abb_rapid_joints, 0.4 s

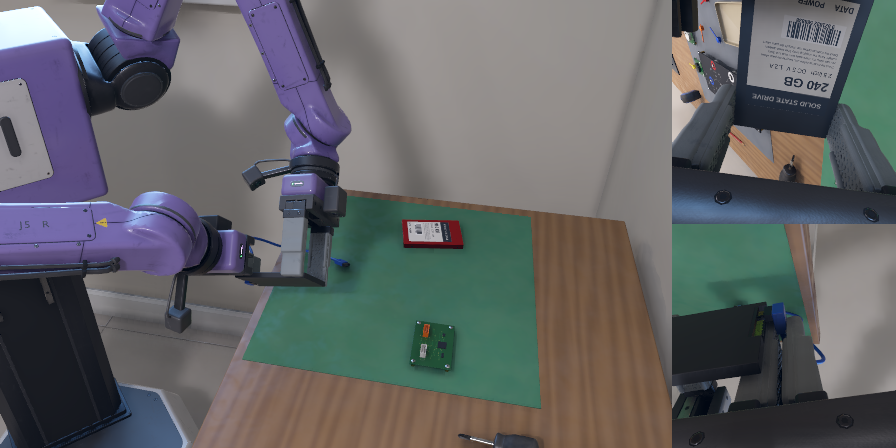R joints 98 -11 72 76 126 48 94, 346 284 97, -31 61 -72, -73 -65 -23, 7. L joints 160 14 -37 135 101 -59 -65, 424 331 121, 60 -48 -63, -28 61 -74, 69. Torso joints 690. Camera 989 17 669, -68 44 -59, 54 84 0
T_ROB_R: MoveAbsJ [98.4,-11.3,72.4,75.6,126.2,47.7,94.1], vmax, fine, tool0;
T_ROB_R: g_MoveTo 6.8;
T_ROB_L: MoveAbsJ [160.0,14.2,-36.6,134.7,101.0,-58.7,-64.7], vmax, fine, tool0;
T_ROB_L: g_MoveTo 68.7;
Set_torso [689.9];

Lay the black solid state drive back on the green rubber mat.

T_ROB_R: MoveAbsJ [97.3,-11.9,72.9,73.6,125.5,45.8,92.5], vmax, fine, tool0;
T_ROB_R: g_MoveTo 0.3;
T_ROB_L: MoveAbsJ [159.9,14.3,-36.5,134.9,100.5,-59.0,-63.6], vmax, fine, tool0;
T_ROB_L: g_MoveTo 58.8;
